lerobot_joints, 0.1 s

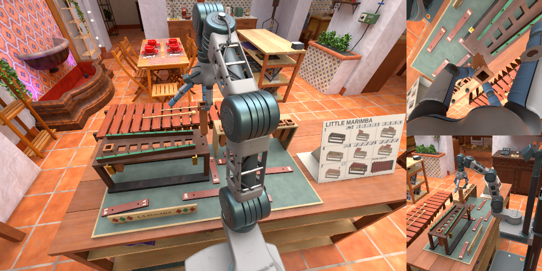R joints -3 -7 7 63 -1 110 11, 544 66 388, 0 0 -100, 100 0 0, 33, tips 0 -12 157, 126 0 136, 0 40 157, -126 0 136. Torso joints 588. Base. Head -8 43. Camera 22 152 725, 73 -10 -68, -14 -99 0
{"j1.pos": -3.0, "j2.pos": -7.2, "j3.pos": 6.8, "j4.pos": 62.6, "j5.pos": -0.6, "j6.pos": 110.4, "j7.pos": 10.9, "grip.pos": 21, "thumb_x.pos": 0.0, "thumb_y.pos": -12.1, "thumb_z.pos": 156.9, "index_x.pos": 126.1, "index_y.pos": 0.0, "index_z.pos": 135.7, "middle_x.pos": 0.0, "middle_y.pos": 40.1, "middle_z.pos": 157.4, "ring_x.pos": -126.1, "ring_y.pos": 0.0, "ring_z.pos": 135.7, "t1.pos": 587.6, "forward.pos": 0.0, "left.pos": 0.0, "turn_left.pos": 0.0, "pan.pos": -7.9, "tilt.pos": 42.9}

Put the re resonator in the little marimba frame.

{"j1.pos": -8.4, "j2.pos": -8.3, "j3.pos": 8.9, "j4.pos": 60.0, "j5.pos": 0.1, "j6.pos": 111.0, "j7.pos": 16.7, "grip.pos": 12, "thumb_x.pos": 0.0, "thumb_y.pos": -5.9, "thumb_z.pos": 153.7, "index_x.pos": 126.2, "index_y.pos": 0.0, "index_z.pos": 135.7, "middle_x.pos": 0.0, "middle_y.pos": 28.8, "middle_z.pos": 154.1, "ring_x.pos": -126.2, "ring_y.pos": 0.0, "ring_z.pos": 135.7, "t1.pos": 587.6, "forward.pos": 0.1, "left.pos": 0.0, "turn_left.pos": 0.0, "pan.pos": -8.0, "tilt.pos": 42.9}
